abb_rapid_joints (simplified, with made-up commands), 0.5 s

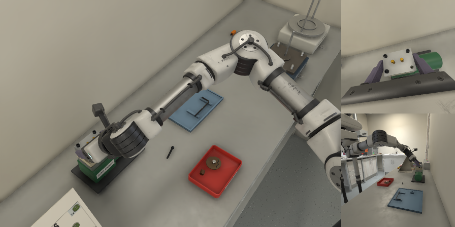R joints 23 104 -99 104 55 -77 94, 837 218 144, 70 -6 -71, -8 -100 1, 78. Torso joints 611. Base. Camera 379 533 866, 36 -55 -75, -82 -57 3
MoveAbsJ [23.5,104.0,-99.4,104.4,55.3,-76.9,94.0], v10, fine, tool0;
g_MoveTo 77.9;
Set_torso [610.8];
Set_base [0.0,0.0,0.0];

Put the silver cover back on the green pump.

MoveAbsJ [23.3,102.9,-100.3,104.5,53.9,-76.7,94.6], v20, fine, tool0;
g_MoveTo 67.9;
